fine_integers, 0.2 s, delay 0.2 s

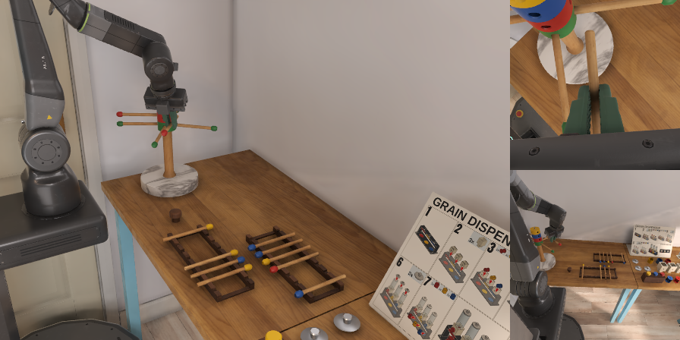R 415 -9 262, 26 32 -91, 78 -62 0, 9. Camera -113 -1326 800, 48 76 -44, 85 -52 2
41451,-896,26155,-26211,-12669,-5582,857

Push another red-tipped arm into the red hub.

38133,2505,24811,-26193,-12674,-5587,0
